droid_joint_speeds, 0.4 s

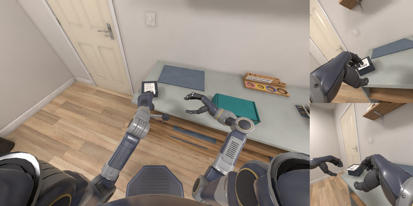R joints 22 3 14 111 80 -83 -21, 435 -172 172, 24 83 -50, 86 6 51, 52, tips 15 13 125, 21 80 125, 4 80 125, -12 81 122, -27 83 110. L joints -21 4 -18 119 -34 -61 45, 478 13 144, 54 -21 -82, -84 -9 -53, 45, tips 15 -16 125, 21 -77 125, 4 -75 125, -12 -76 122, -27 -79 109. Torso joints 552. Base. Head 0 52. Camera 107 0 606, 62 0 -79, 0 -100 0

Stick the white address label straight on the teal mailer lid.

[0.00, 0.00, 0.00, 0.00, 0.00, 0.00, 0.00, 0.46, 0.000, 0.000, 0.000, 0.000, 0.000, 0.000, 0.000, 0.000, 0.000, 0.000, 0.000, 0.000, 0.000, 0.000, 0.000, -0.01, 0.01, -0.01, -0.72, -1.40, 0.54, 0.86, 0.64, 0.000, -0.012, -0.002, 0.000, 0.012, -0.001, 0.000, 0.008, -0.001, 0.000, 0.007, 0.000, 0.000, 0.010, 0.000, 0.000, 0.000, 0.000, 0.000, 0.00, 0.00]
